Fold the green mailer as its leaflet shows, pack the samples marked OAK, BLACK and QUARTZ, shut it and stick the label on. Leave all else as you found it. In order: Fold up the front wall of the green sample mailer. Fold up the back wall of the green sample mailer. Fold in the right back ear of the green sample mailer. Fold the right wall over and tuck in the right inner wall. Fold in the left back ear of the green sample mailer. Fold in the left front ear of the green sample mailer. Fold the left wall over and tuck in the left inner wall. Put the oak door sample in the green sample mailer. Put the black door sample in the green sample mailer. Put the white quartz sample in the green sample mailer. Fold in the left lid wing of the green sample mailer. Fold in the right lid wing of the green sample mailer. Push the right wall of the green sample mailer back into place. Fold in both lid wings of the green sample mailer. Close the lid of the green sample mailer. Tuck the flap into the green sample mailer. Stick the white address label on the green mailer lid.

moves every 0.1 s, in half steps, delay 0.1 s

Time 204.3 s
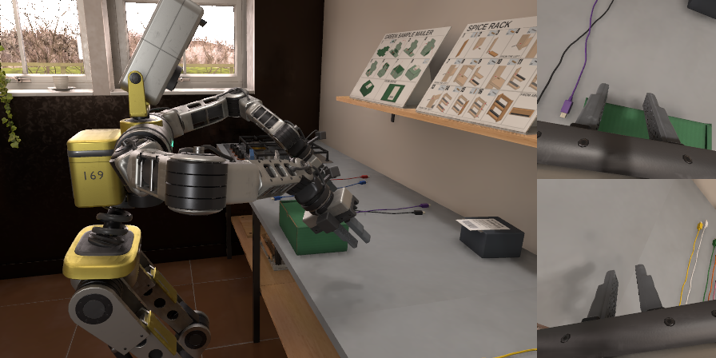C517 R555597451572569509564439454024e474545388 L548595548559579514521501402045e473536597

R596496398478490471500 L456460544484502573500
R593496398478492471500 L471476525490502546500
R593494401478492471503 L489494509
R593494401478490471500 L499500501500500503500
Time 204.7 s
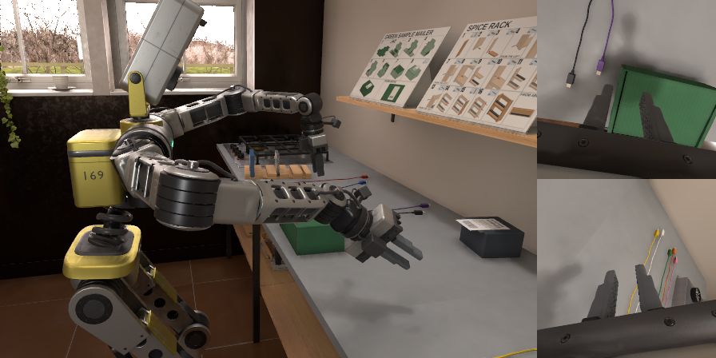C517 R576597428584554504552420470024e472549387 L540587557515599503520500402035e473535597

R588494407479492472500
R553498443488494483500
hold
R501496501500500497500
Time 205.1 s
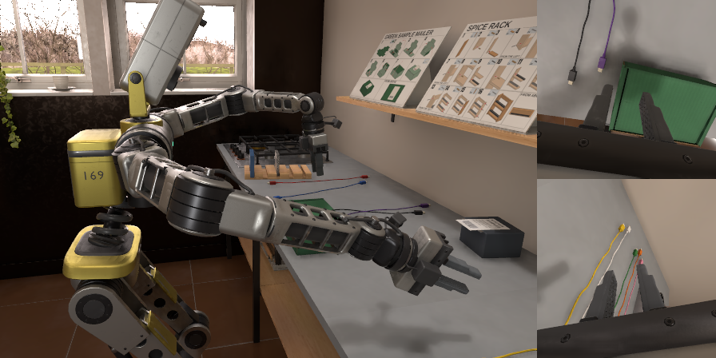C517 R593596410592539502539409485027e476552389 L540587557514599503520500402035e473535597

hold
hold
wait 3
R501500501
hold
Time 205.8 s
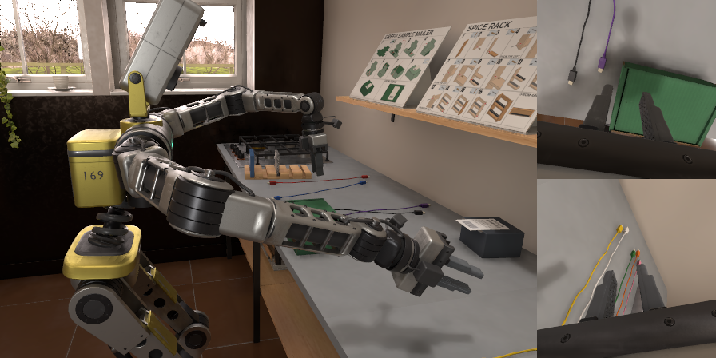C517 R593596410593537502537409485027e476553389 L540587557514599503520500402035e473535597

R501500501
hold
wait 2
B501500504
B503500515
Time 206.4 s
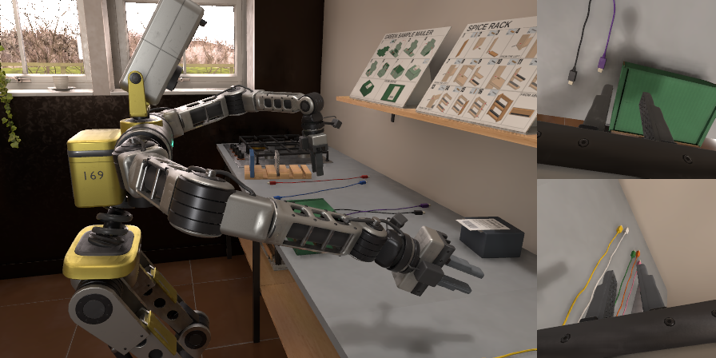C517 R593596410593538502537409485027e477553389 L540587557514599503520500402035e473535597

B505500530
R502500504 L500502503 B507500545
R500500506 B510501557
L497500503 B512501565
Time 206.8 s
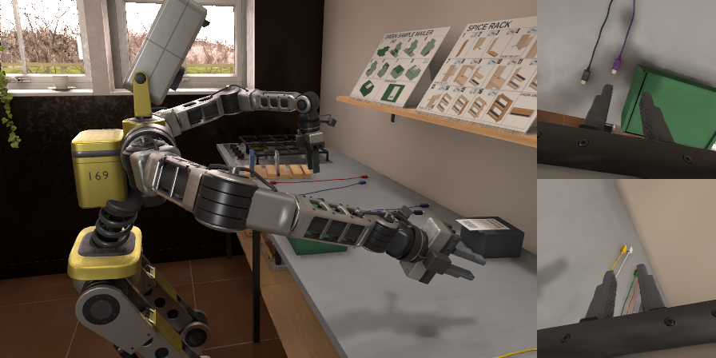C517 R602596426592537510539409488027e488553396 L537587568514599504528500404035e467535602

B512501569
R501500501 B512501569
L500500500 B511500565
R500500500 B510500558
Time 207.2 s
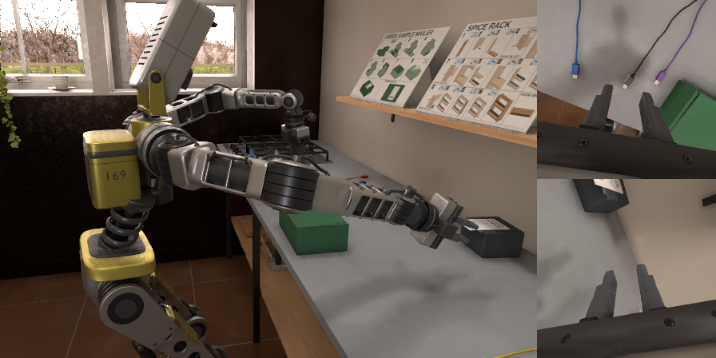C517 R619596469588537529540409496027e513553416 L525587595513599507547500412035e450535614

L501500499 B508500547
B506501533
R498500496 B503501518
R500500494
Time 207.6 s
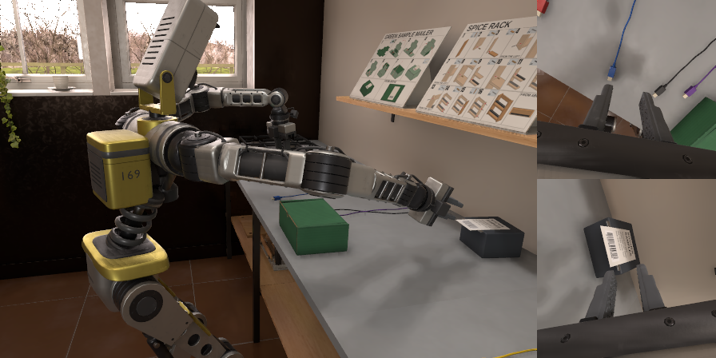C517 R625596501583538541540409502027e528553433 L514588612511599508559500420035e437536619

R500500494 L501500496
L503500497
hold
hold
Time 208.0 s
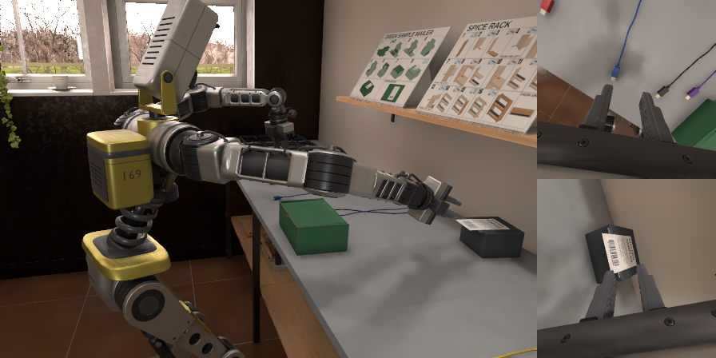C517 R625596503583538542540409502027e529553433 L514587612511599509560500420035e436536619

hold
hold
R507518513500500489500
R515536528501498479500
R518546533502498474500
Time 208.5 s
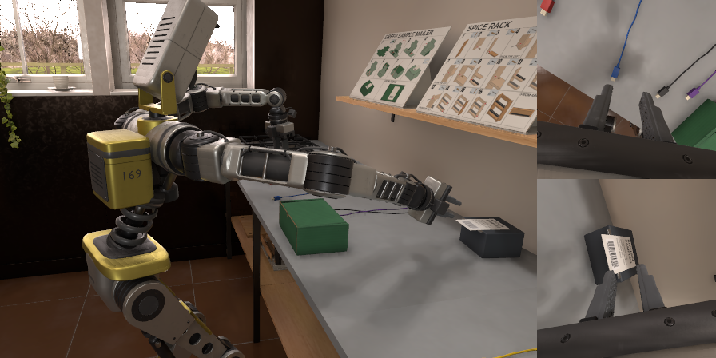C517 R626597504584535542537407502027e529555434 L513587612511599509560500420035e436536619

R522546535503498473500
R526544530502498474500
R537534519
R544518509500500494497
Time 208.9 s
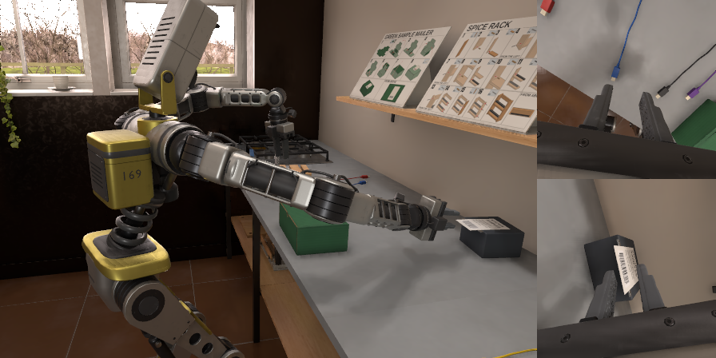C517 R631607511588518544519402501027e532571443 L514587612511599509560500420035e436536619

R545504504
R538504503500500500500
R521502501
hold
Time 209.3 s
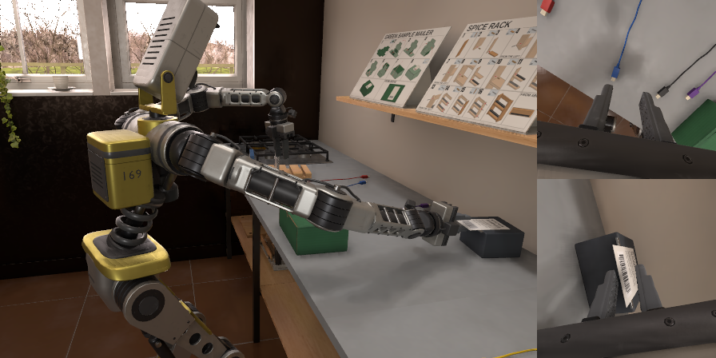C517 R640610512588516544517401501024e533578453 L514587612511599509560500420035e436536619

hold
R500500500500500500492
hold
hold
